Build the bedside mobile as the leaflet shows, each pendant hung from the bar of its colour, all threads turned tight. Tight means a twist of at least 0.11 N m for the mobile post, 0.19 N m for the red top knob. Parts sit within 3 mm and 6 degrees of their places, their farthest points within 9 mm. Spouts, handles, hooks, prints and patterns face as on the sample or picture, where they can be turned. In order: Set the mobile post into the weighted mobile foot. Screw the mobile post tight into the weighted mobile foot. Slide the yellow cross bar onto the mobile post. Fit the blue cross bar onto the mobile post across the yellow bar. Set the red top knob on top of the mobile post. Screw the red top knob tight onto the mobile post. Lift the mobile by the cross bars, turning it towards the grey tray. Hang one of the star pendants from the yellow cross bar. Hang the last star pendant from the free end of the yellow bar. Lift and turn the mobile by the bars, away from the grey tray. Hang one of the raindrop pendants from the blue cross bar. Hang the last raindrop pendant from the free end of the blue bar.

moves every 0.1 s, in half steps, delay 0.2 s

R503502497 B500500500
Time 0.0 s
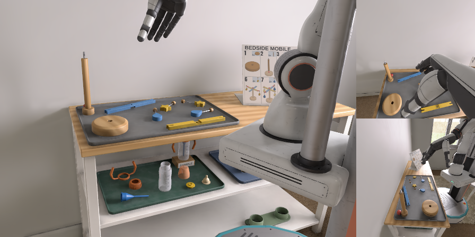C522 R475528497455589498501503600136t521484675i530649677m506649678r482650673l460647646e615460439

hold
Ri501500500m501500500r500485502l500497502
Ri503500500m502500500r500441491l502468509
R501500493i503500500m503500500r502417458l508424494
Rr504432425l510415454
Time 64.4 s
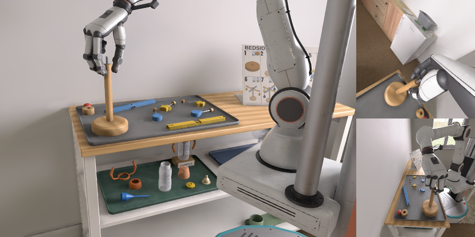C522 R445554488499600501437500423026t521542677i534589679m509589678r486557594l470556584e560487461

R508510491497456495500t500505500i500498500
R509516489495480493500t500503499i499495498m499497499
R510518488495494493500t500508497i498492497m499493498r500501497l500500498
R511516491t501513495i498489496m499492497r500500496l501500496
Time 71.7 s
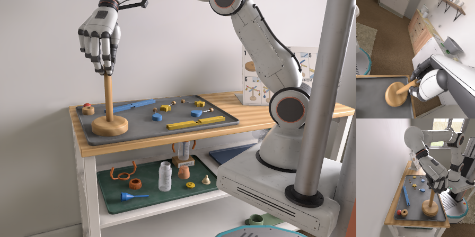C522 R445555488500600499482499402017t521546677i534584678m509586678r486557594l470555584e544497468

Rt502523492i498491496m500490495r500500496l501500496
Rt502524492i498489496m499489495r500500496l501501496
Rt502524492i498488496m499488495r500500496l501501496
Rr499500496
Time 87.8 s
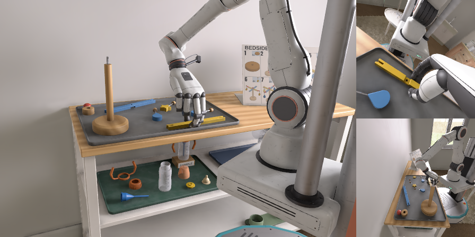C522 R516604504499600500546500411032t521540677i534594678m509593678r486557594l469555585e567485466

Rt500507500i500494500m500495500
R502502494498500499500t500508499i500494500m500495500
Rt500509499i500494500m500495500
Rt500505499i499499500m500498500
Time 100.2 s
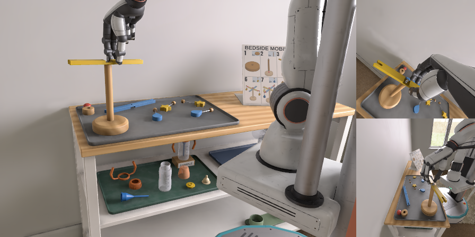C522 R451546494494600501444496583021t520543677i534585678m509586678r486561579l469559573e586480445

Rt501495499m500508500r500498505l501496505
Ri500506500r500497510l501498507
Rt501500500i500501500l500499504
Rr500500505l500500503
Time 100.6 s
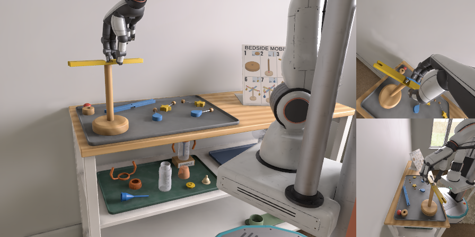C522 R451547494494600501444496583035t521537676i534594678m509594678r486559584l470556577e586480445

Rt500501500r500500503l500500502
Rt500501500r500500503l501500502
Rl501500502
Rr500499502l501500503
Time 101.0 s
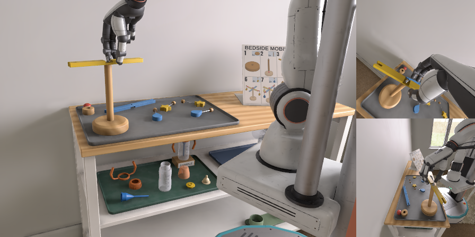C522 R451547494494600501444496583036t521538676i534595678m509594678r486558591l469556581e586480445

hold
Rr500500501
R500498494
R500492494
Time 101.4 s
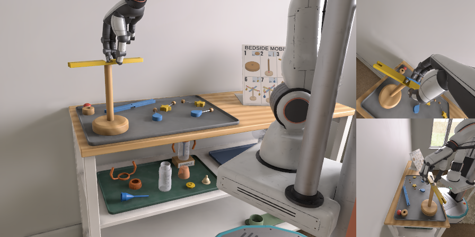C522 R451547494494600501444496583035t521538676i534595678m509594678r486557594l470556584e586480445

R503482497502500501500
R503474503503502503500i500499500
R503474518505506507500t500501500
R503478537507510511500t501509498i499496499m500496499r500500498l500500498
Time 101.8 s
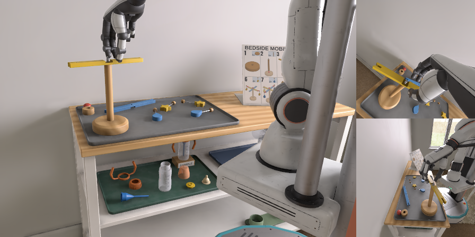C522 R451544495493600502444495583035t521538676i534595678m509594678r486557594l470556584e586480445

R504488561507514516500t500502500i500498500m500497500r499500500l500499500
R504500582509518521500t500505499i499497499m500498499r500500499l500499500
R507506595510522522500t499496501i500501501m500501501r500500501
R506508596510522522500t500501500i500499500m500499500
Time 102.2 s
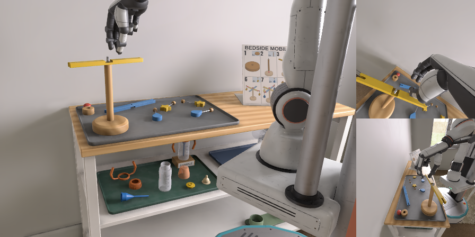C522 R451540506484598507453486587028t522543676i534592678m509592677r486557593l470555584e588480444

R505514590507518519500t501508498i500496499m500495499r500501497l501501498
R508522587507514516500t500499501i500501500m500500501r499500500l501500501
R511534577505510512500i500502501m500502501r500500501
R512544567
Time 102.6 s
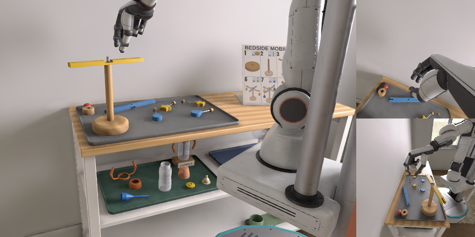C522 R451542528471595514468476592021t522547675i533589677m509589677r486557592l470556583e587480445

R512558557504498501500
R514568546505492497500
R517582535504486493500
R519592527500482487500
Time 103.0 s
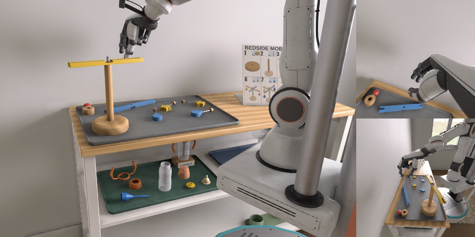C522 R453552543468593517470473591029t521541677i533592678m509592678r486557594l470555585e583480448

R520602522498478480500
R520600520497476479500
R520602520494474476500
R519598518492476475500
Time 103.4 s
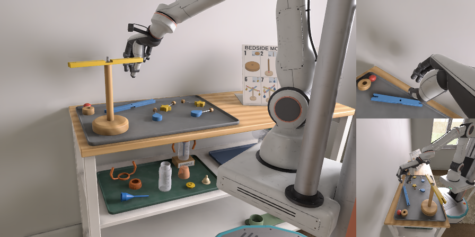C522 R457572549477597512454479586029t521541677i533592678m509592678r486557594l470555585e578481453

R516588516492478478500
R511570512493482481500
R509548508493488486500
R506530502495492491500
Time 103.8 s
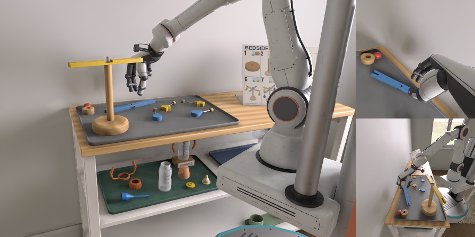C522 R461592554493600503436494577029t521541677i533592678m509592678r486557594l470555585e569484462

R504514501
R503504497
hold
hold
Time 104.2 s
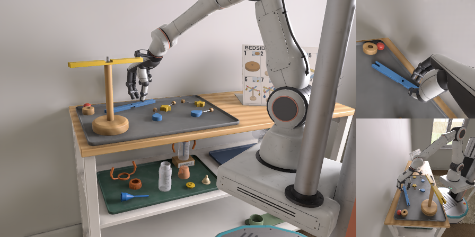C522 R462598555499600499432500574029t521541677i533592678m509592678r486557594l470555585e564487467

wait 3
R501498498
hold
hold
R500504497
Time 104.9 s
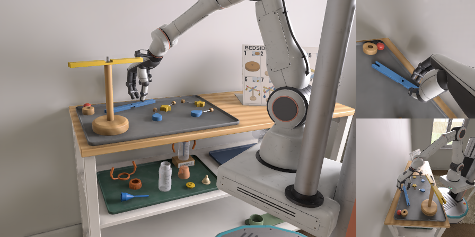C522 R462598555499600500432500574029t521541677i533592678m509592678r486557594l470555585e565487467

R500510497
R501518496
R503524497
R503524497
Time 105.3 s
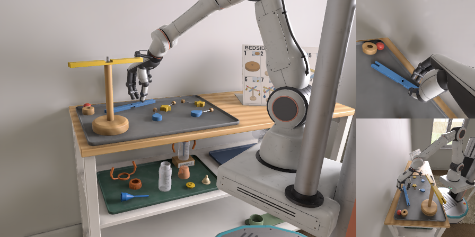C522 R462599555499600500432500574029t521541677i533592678m509592678r486557594l470555585e564487467

R501518496
R501512496
R500506497
hold
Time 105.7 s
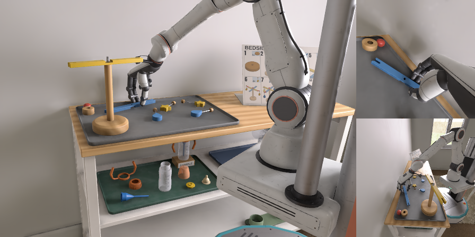C522 R462604555499600499432500574029t521541677i533592678m509592678r486557594l470555585e563488469

R501504496
hold
Rm500503501
Rt500504500i500496500m500499501
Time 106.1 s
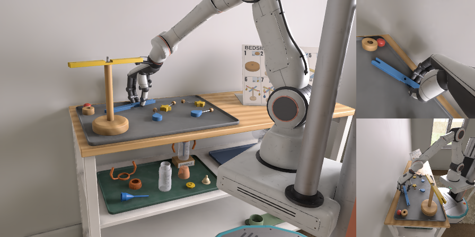C522 R462604555499600500432499574028t521541677i533592678m509590677r486557594l470555585e562488469

Rt500506500i500494500m500497501
Ri500494500m500496501
Rt500507500i500494500m500495500
Rt500508499i500493499m500494499
Rt500504499i500499500m500494500
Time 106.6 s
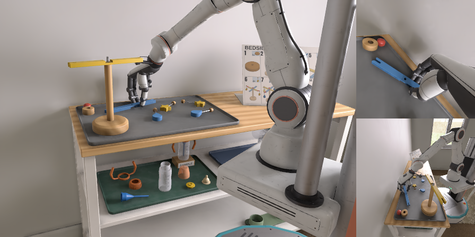C522 R462604555499600499432500574023t521543677i533587679m509587678r486557594l470555585e562488469

Rt501512496i499495498m500497498r500500499l500500499
Rt502525492i498489496m500492496r500500496l500501497
Rt504538487i497484494m499487493l501500496
R501502498t504540485i497483494m499485493r500500496l501501496
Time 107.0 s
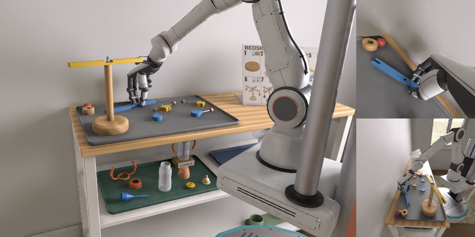C522 R462604555499600499432500574020t521543678i534584679m509584679r486557594l470555585e562488469

Rr500500496l501501496
Rt504538485i497482493r500500496l501501496
Rr500501496l500501497
Rr500501496l500501497
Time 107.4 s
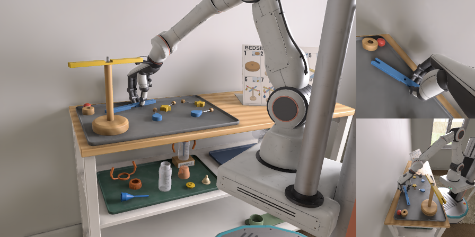C522 R462604555499600499432500574017t521546677i534584678m509584678r486557589l470556579e562488469

hold
Rt504537486r499501496l500501497
hold
hold
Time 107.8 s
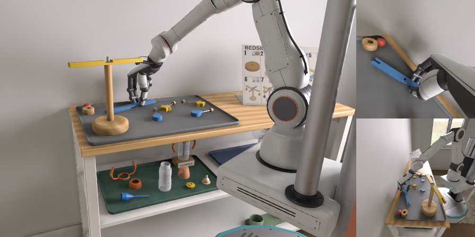C522 R462604555499600499432500574017t521546677i534584678m509584678r486558584l470558575e562488469

R501496496r500502498l500501499
R501490496
R501474496502498501500
R500458494502496504500
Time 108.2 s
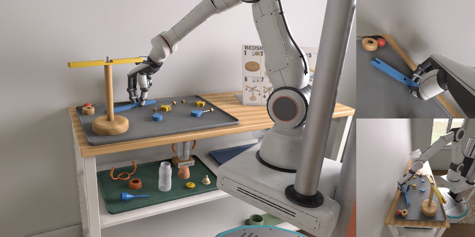C522 R462604555499600499433500574017t521546677i534584678m509584678r486559580l469559573e563488469

R499436492504490508500
R500424487505484509500
R500408484508476512500
R500404479507472514500
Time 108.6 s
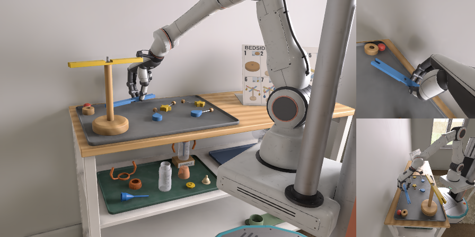C522 R462596554496600501430497571017t521546677i534584678m509584678r486560580l469559573e566486466

R500398479507470514500
R498394477507468514500
R498394480507466514500
R497394479507466511500
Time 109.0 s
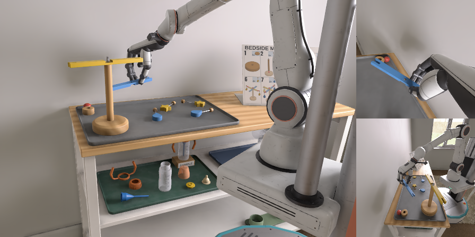C522 R461575551486599505418486555017t521546677i534584678m509584678r486560580l469559573e576482459

R497394479505468504500
R497394479504468501500
R495396478503468500500
R495404475501468498500
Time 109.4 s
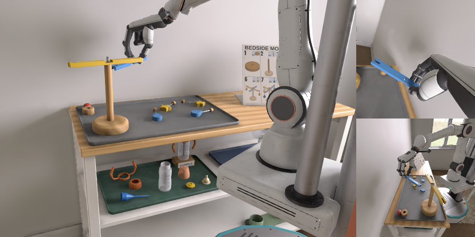C522 R460553547478597507408477533017t521546677i534584678m509584678r486560580l469559573e581481455

R490420468503466497500
R487434460503466497500
R481454448504466495500
R479472438505468497500
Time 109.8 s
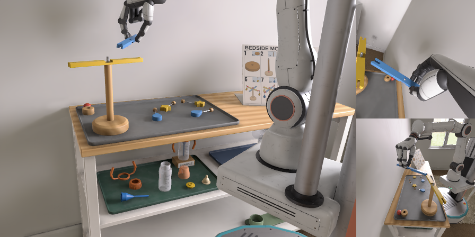C522 R458532542477597505403477509017t521546677i534584678m509584678r486560580l469559573e579481457

R473492430505468494500
R469508422503466490500
R464524412502466486500
R461536407500466484500
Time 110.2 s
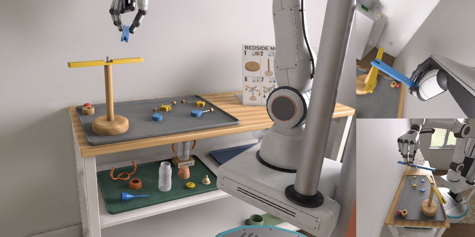C522 R453525530479598504403480483017t521546677i534584678m509584678r486560580l469559573e576482459

R459540406499468483500
R461540410497468485500
R467534421496472486500
R474530434496478489500
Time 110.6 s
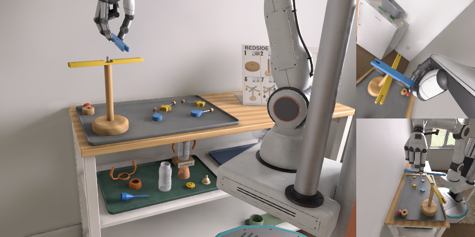C522 R445532511490599502409492459017t521546677i534584678m509584678r486560580l469559573e568484461

R483520455496484492500
R490512471497490495500
R496506483
hold
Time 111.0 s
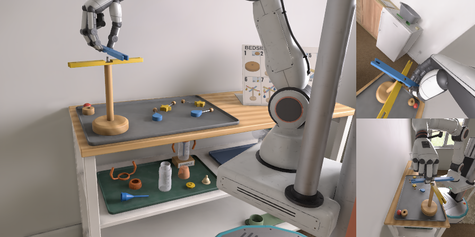C522 R440538498499600500418499443017t521546677i534584678m509584678r486560580l469559573e559487463

hold
R503500497
hold
hold
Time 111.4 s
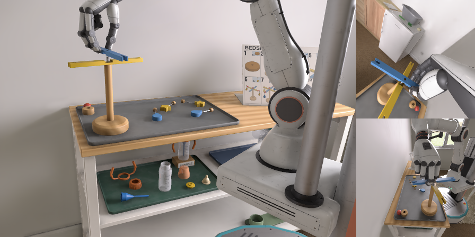C522 R439538496500600498418499442017t521546677i534584678m509584678r486560580l469559573e558488463

hold
R501502496
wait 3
R501504496
R501506496498500499500
R503510497
R503512497500502500500
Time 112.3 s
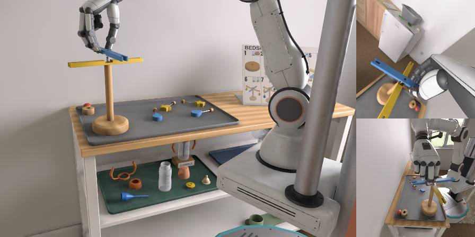C522 R439539497500600498418499442017t521546677i534584678m509584678r486560580l469559573e558488463

R501512496
R501510496
R501508496
R502506494
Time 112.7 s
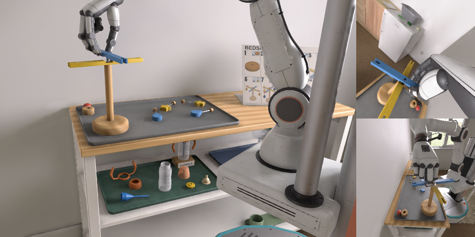C522 R439541497500600498418499443017t521546677i534584678m509584678r486560580l469559573e558488463

R502506494
R502506494500500500500t505537486m499484492r499501499
hold
hold
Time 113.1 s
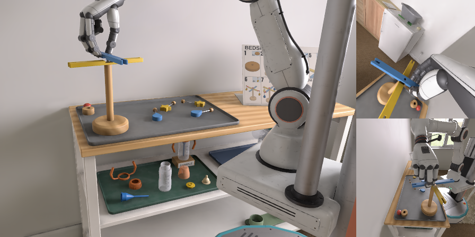C522 R439542497500600497418499443017t521546677i534584678m509584678r486560580l469559573e558488463

hold
R501502496
R501506496
R502510494
R502514494
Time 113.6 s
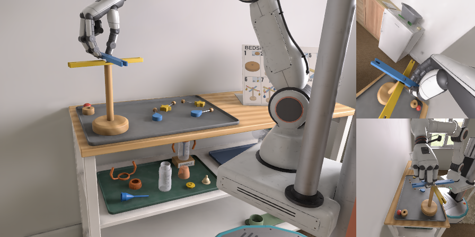C522 R439543497500600497418499443017t521546677i534584678m510584678r485561579l469559573e558488463

R501514496
R501512496
R503508497
R501506496
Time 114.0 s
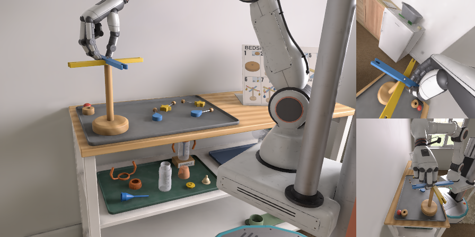C522 R439545497500600497418499443017t522546677i534584678m510584678r485561579l469559572e558488463

R502504494502500501500
hold
hold
R502502494
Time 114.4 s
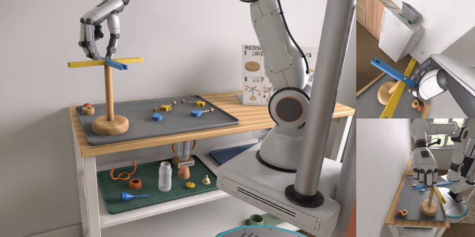C522 R439547497500600497418499443017t522546677i534584678m510584678r485561579l469559572e558488463

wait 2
Rt504534488i497484494m498485493
Rt502516496i499493498m499493497
Rt500499500i500501500m501500500
Rm501501500
Rt500499500i500502500m500502500
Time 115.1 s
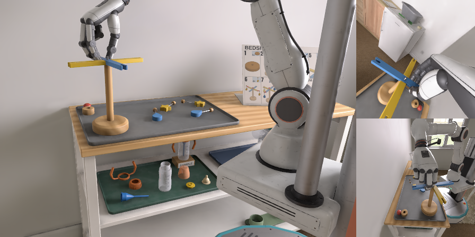C522 R439547497500600498418499443018t521545677i534584678m509584678r485561579l469559572e559488463

Rt500499500i500502500m500502500
Rt500497500i500504500m500504500
Rt500492499i500509500m500508500r500500504l501497504
Rt500495499i500507500m499507500r500498505l500498504
Rr500497510l501498508
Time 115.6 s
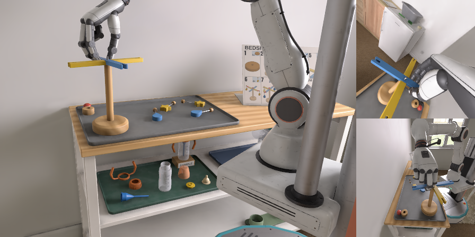C522 R439547497500600498418499443026t521541677i534589678m510589678r485561580l469559573e559488463

Rt500501500r500499506l501500505
Rr500500505l501500504
Rr500500503l500500502
Rr500500503l500500502
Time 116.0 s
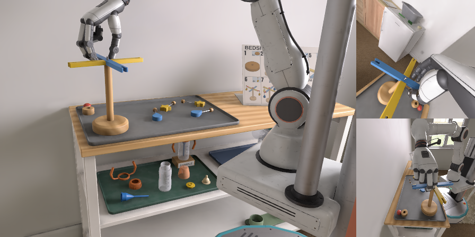C522 R439547497500600498418499443036t521537677i534594678m509595678r486558589l469557580e559488463

Rr500500502l501500502
Rr500499502
Rl501499501
hold
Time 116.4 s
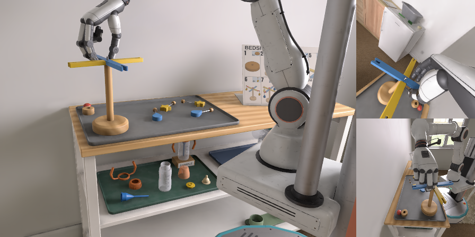C522 R439547497500600498418499443035t521538677i534594678m509595678r486558592l469557583e559488463

Rl500499501
R502496494
R502490494
R500482497500500503500
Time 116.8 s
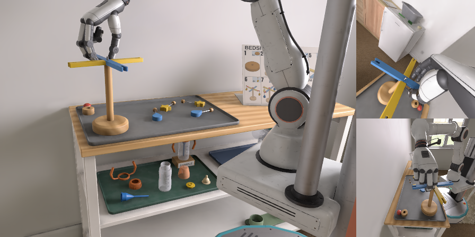C522 R439547497500600498418499443035t521538677i534594678m509595678r486557594l469555584e559488463

R499474502502502504500t500499500i500502500m500502500l501500500
R494470513505504509500t500498500
R487468528509504518500i500502500m500502500
R477480546510504522500
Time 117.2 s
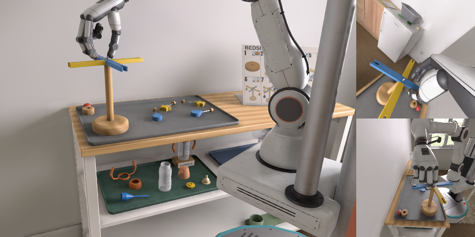C522 R439543498498600498418498443036t521538677i534595678m509595678r486557594l469555585e559487463

R468494560512504526500
R466512565511504527500
R466524563511502527500
R465538557511502525500
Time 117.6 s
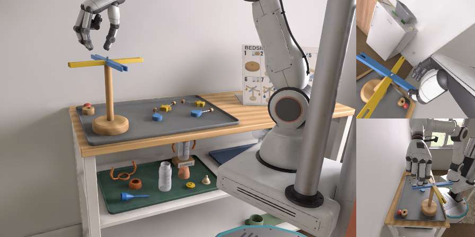C522 R432538508483598505417489446039t521536677i534597678m509597678r486557594l470555585e560487464

R466552550510502519500
R470566542505502512500
R470578535502502507500
R474586528498504499500
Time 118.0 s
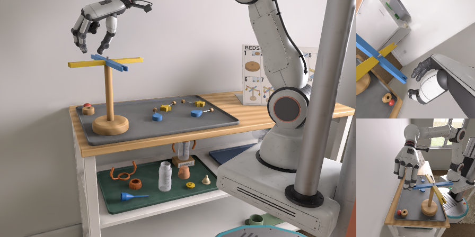C522 R424545522467594512419479446040t521536677i534597678m509597678r486557594l470555585e558489468

R476592522495506491500
R479596516492508485500
R483608511488510480500
R489612507488510474500
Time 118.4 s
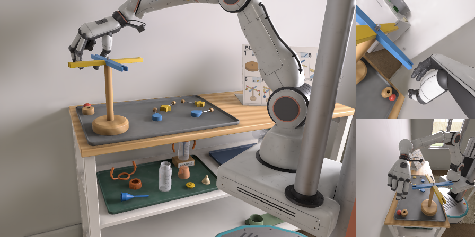C522 R417562530469594511417479448040t521536677i534597678m509597678r486557594l470555585e550496475

R495614503486510470500
R498600499486510473500
R506594492488508474500
R514580486490504478500
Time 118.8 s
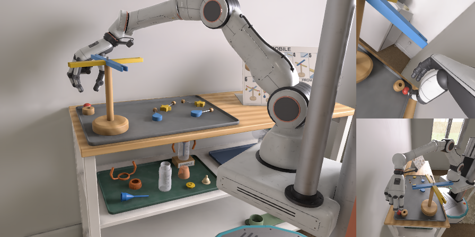C522 R415585533488599503411491456040t521536677i534597678m509597678r486557594l470555585e538508483

R522570480490502481500
R531560476492502485500
hold
R534558471
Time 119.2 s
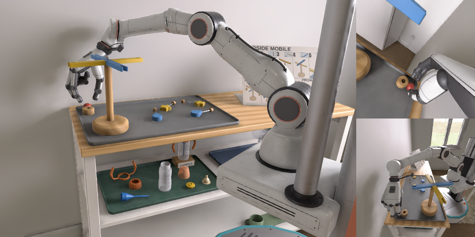C522 R412594535500600498408499460040t521536677i534597678m509597678r486557594l470555585e530520488

hold
hold
R537564468
R537566468
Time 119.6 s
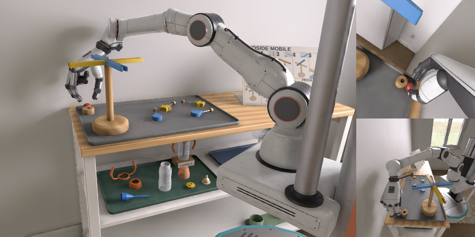C522 R412594535500600499408500460040t521536677i534597678m509597678r486557594l470555585e530521488

R536570470
R536574470
R536578470
R534580471
